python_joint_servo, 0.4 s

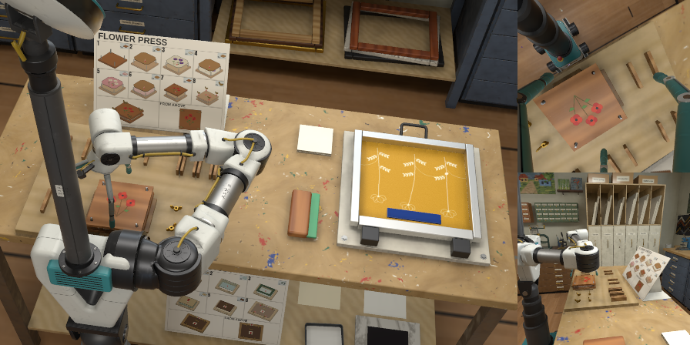R joints 91 22 -78 133 92 -92 81, 375 85 100, -1 16 -99, 87 49 7, 175, tips 0 -109 191, 94 54 192, -95 55 192. Torso joints 306. Base. Camera -742 -410 1695, 62 3 -78, 12 -99 6
arm.servo_j([1.581, 0.384, -1.355, 2.328, 1.610, -1.606, 1.416])
arm.gripper.move(0.175)
arm.move_thumb(0.000, -0.109, 0.191)
arm.move_index(0.094, 0.054, 0.192)
arm.move_middle(-0.095, 0.055, 0.192)
torso.move(0.306)
base.move(0.000, 0.000, 0.000)

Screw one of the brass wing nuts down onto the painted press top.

arm.servo_j([1.672, 0.268, -1.366, 2.227, 1.729, -1.723, 1.448])
arm.move_thumb(0.000, -0.094, 0.200)
arm.move_index(0.081, 0.047, 0.200)
arm.move_middle(-0.080, 0.046, 0.200)
